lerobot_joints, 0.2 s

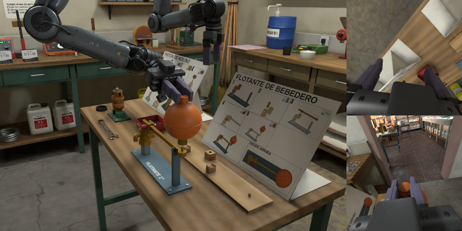R joints -15 33 -39 105 68 -23 22, 428 -372 294, 83 -49 -25, -50 -86 1, 26. L joints -23 8 -17 131 1 -106 18, 272 170 283, 0 0 -100, 0 -100 0, 94. Torso joints 700. Base. Camera 762 -988 510, -47 80 -36, 86 51 0
{"right_j1.pos": -15.4, "right_j2.pos": 32.7, "right_j3.pos": -38.6, "right_j4.pos": 105.5, "right_j5.pos": 68.3, "right_j6.pos": -22.8, "right_j7.pos": 21.7, "right_grip.pos": 28, "left_j1.pos": -23.3, "left_j2.pos": 7.7, "left_j3.pos": -16.8, "left_j4.pos": 130.6, "left_j5.pos": 0.6, "left_j6.pos": -106.2, "left_j7.pos": 17.9, "left_grip.pos": 100, "t1.pos": 699.7, "forward.pos": 0.0, "left.pos": 0.0, "turn_left.pos": 0.0}

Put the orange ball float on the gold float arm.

{"right_j1.pos": -15.3, "right_j2.pos": 32.3, "right_j3.pos": -38.6, "right_j4.pos": 104.4, "right_j5.pos": 67.7, "right_j6.pos": -22.9, "right_j7.pos": 22.2, "right_grip.pos": 0, "left_j1.pos": -23.2, "left_j2.pos": 7.7, "left_j3.pos": -16.9, "left_j4.pos": 130.6, "left_j5.pos": 0.6, "left_j6.pos": -106.2, "left_j7.pos": 17.9, "left_grip.pos": 100, "t1.pos": 699.7, "forward.pos": -0.1, "left.pos": -0.2, "turn_left.pos": 0.0}
